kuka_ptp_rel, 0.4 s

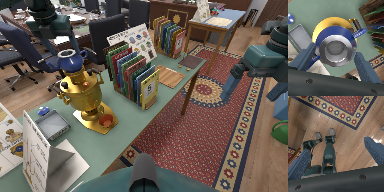R joints 109 66 -84 123 -70 105 -120, 344 -262 381, 0 0 -100, 1 -100 0, 110. L joints 106 43 -92 73 -89 93 -144, 585 299 382, 21 3 -98, 10 -99 -1, 78. Torso joints 479. Base. Head 0 45. Camera 111 0 610, 71 0 -70, 0 -100 0

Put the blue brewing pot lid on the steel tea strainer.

L: PTP_REL {A1 1.08, A2 -0.45, A3 0.35, A4 -1.19, A5 0.32, A6 1.36, A7 -0.26}
L: GRIP(74.2)
